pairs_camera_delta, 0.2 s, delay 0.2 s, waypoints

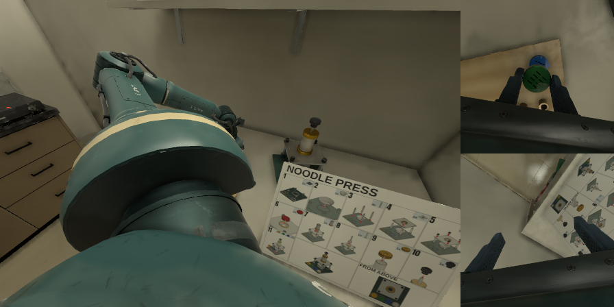R 382 182 140, 0 75 66, -40 -61 69, 110. L 11 17 714, 14 67 73, 65 50 -58, 42. Base. Head 66 42. Camera 589, 0 -75 -66

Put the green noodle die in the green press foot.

R: position x=+0 y=-1 z=-1 | L: position x=+92 y=+2 z=-37 rotation rx=+0.0 ry=-6.7 rz=-5.7 grip=-10 | base forward=+0 left=+0 turn_left=+0.0
